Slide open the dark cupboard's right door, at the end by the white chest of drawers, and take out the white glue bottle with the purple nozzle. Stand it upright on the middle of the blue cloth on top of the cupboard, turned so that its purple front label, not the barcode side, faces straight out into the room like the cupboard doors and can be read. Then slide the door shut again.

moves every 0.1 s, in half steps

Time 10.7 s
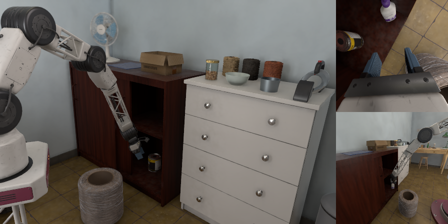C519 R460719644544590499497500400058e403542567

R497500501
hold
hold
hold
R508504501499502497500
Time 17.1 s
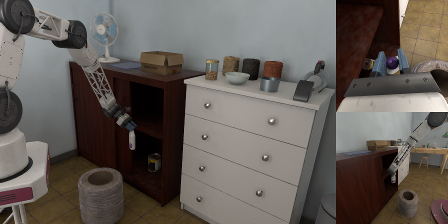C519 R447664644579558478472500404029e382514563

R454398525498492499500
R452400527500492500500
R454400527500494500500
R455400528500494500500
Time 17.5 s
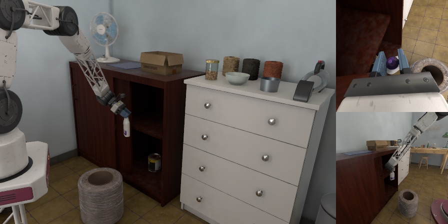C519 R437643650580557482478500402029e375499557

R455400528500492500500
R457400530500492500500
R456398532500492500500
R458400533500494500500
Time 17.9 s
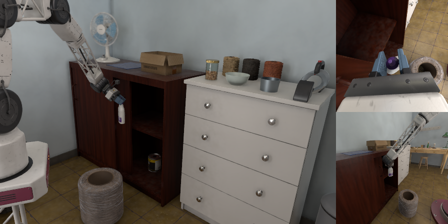C519 R428622656581558487484500401029e369487551

R458400533500494500500
R457398535500492500500
R460400533500492500500
R459398535501494498500
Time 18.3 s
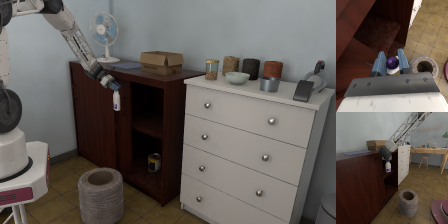C519 R419601663581558491489500401029e363476546

R460400533500494500500
R460400533500492500500
R459398535500492500500
R459400535500494500500
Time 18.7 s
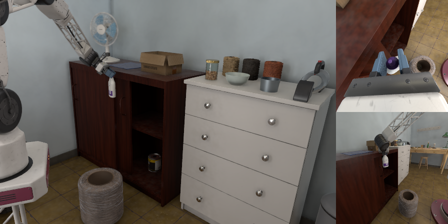C519 R410580670582557495494500400029e359467542

R460398533500494500500
R458400533500494500500
R460400533500494500500
R460400533500494500500
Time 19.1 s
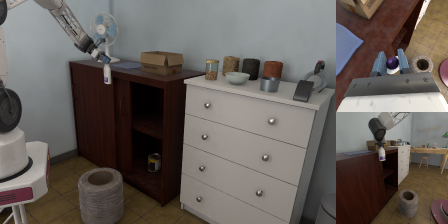C519 R402558677582558499499500400029e355460538

R459404535500492500500
R466410535501492498500
R474424534
R484446531500496500500
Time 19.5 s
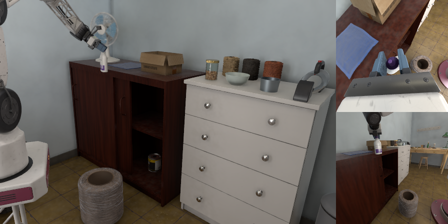C519 R395541684582557502503500400029e352455537

R491468522
R496482511
hold
hold
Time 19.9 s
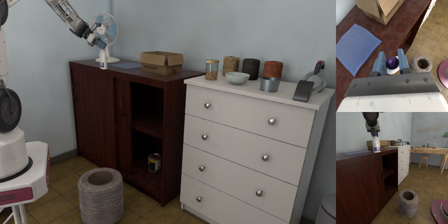C519 R395538686582557503504500400029e352455538

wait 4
R503500499
hold
hold
R500500500
hold
hold
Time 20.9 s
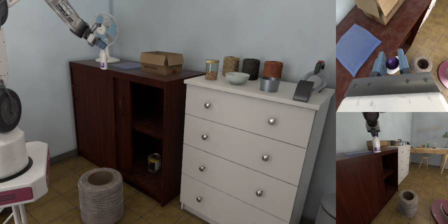C519 R395538686582557503504500400029e352455538

R500494506500498500500
R501488517
R505476537500496500500
R509468557500494500500
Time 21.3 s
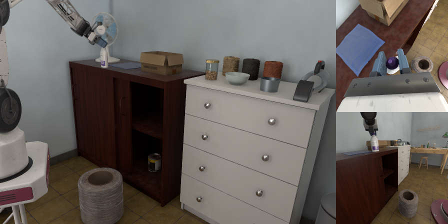C519 R396535692582557505506500400029e352455540

R525470579502492501500
R541484595500490500500
R556496602501488498500
R563502600501488498500
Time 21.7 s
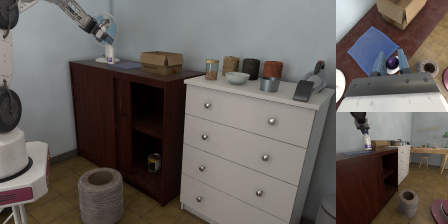C519 R405532711581557510513500401029e355462553

R565506599500488500500
R565506599500486500500
R567506599502486501500
R565506599502486501500
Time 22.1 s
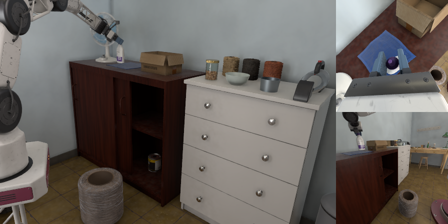C519 R418533732580558518522500402029e362472568

R564508594500486500500
R559508590501488498500
R547516570501490498500
R528534538
